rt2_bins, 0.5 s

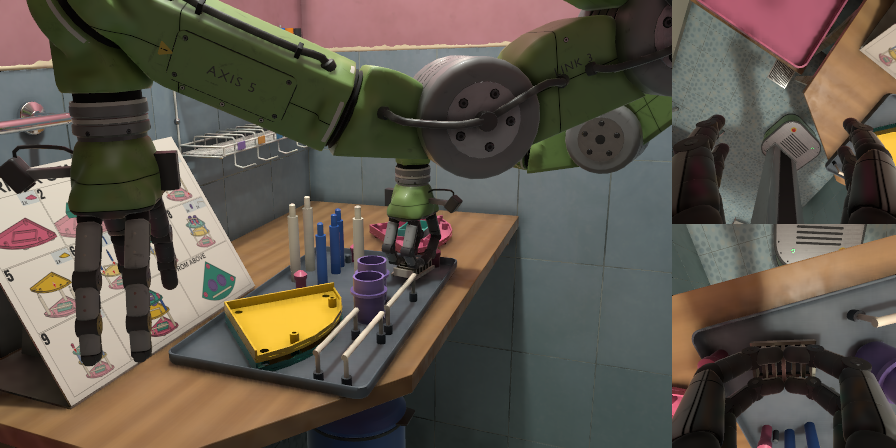R 451 -166 31, 1 0 -100, -6 100 0, 0, tips 18 -8 129, 18 7 129, -18 8 130, -18 -8 130. L 330 451 196, 0 0 -100, 71 -70 0, 126, tips 18 74 147, 18 -74 147, -18 -74 147, -18 74 147. Base. Camera -141 731 409, 63 -73 -27, -77 -64 -4

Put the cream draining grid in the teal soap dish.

0 128 128 139 128 128 128 255 128 128 128 128 128 128 128 128 128 128 128 128 128 128 128 128 128 128 0 128 128 128 128 128 128 128 128 128 128 128 128 128 128 128
